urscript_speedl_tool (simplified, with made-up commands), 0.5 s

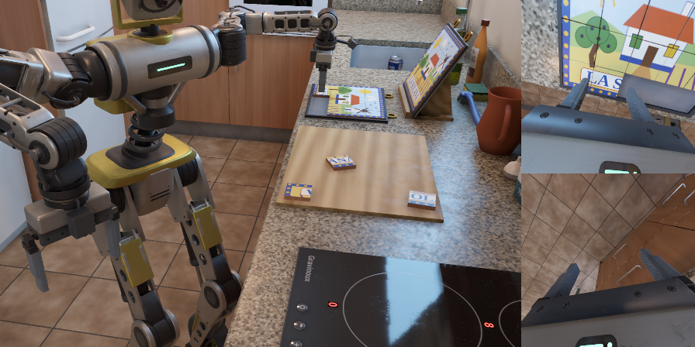R -275 512 655, 0 100 0, 72 0 69, 110. L 208 541 1648, 1 100 7, -16 7 -98, 67. Base. Camera 584, 1 47 88, 100 -1 0

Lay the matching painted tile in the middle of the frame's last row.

right: speedl(in_tool([0.000, 0.000, 0.000, 0.00, 0.00, 0.00]), a=5)
right: rq_move(0)
left: speedl(in_tool([0.083, 0.216, -0.049, -0.01, 0.00, 0.04]), a=5)
left: rq_move(100)
set_base([0.000, 0.000, 0.000])
